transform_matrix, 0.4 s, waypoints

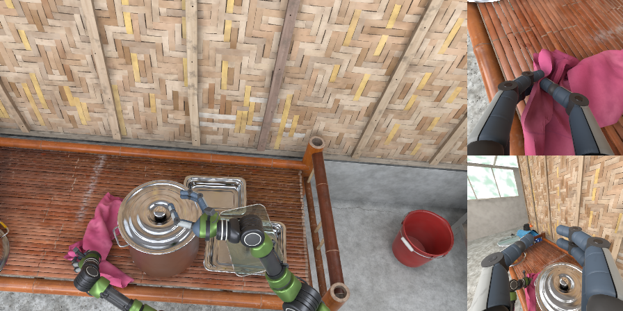R 450 495 693, 59 81 4, 81 -59 0, 35, tips 0 -27 146, 12 26 147, -12 26 146. L 499 941 64, 35 60 -72, 86 -50 0, 0, tips 0 -1 144, 12 -10 149, -12 -19 144. Camera -176 384 1783, 60 -3 -80, 4 -100 7
right matrix: -0.020 0.807 0.591 0.450 -0.034 -0.591 0.806 0.495 0.999 -0.004 0.039 0.693; gripper: 0.035; thumb: 0.000 -0.027 0.146; index: 0.012 0.026 0.147; middle: -0.012 0.026 0.146
left matrix: 0.362 0.864 0.349 0.499 0.623 -0.503 0.599 0.941 0.693 0.001 -0.721 0.064; gripper: 0.000; thumb: 0.000 -0.001 0.144; index: 0.012 -0.010 0.149; middle: -0.012 -0.019 0.144

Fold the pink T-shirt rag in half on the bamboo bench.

right thumb: 0.000 -0.026 0.146; index: 0.012 0.027 0.147; middle: -0.012 0.026 0.147
left matrix: 0.342 0.869 0.358 0.501 0.599 -0.495 0.630 0.954 0.724 -0.001 -0.689 0.068; thumb: 0.000 -0.011 0.138; index: 0.012 0.010 0.141; middle: -0.012 -0.018 0.144
